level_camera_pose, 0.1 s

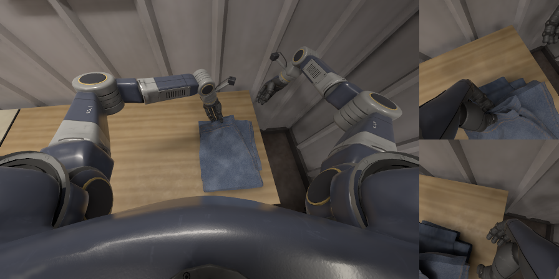R 260 574 471, -44 69 -58, 0 64 77, 53, tips 15 13 124, 21 81 125, 4 81 125, -12 81 121, -27 83 109. L 54 586 371, 36 79 -49, 11 -56 -82, 3, tips 14 -34 126, 21 -51 126, 4 -53 127, -13 -48 122, -28 -49 110. Base. Head 0 66. Camera 1565, 0 91 41, 100 0 0
R565643368456569442500564577053t500500500i500500500m500500500r500500500l500500500 L514647343536579451511444418003t500500500i500500500m500500500r500500500l500500500 B500500500 E500500

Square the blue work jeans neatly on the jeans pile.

Rt500499500i500501500 L513648345537578449510443419000t503476491i499513495m501509496r500501500
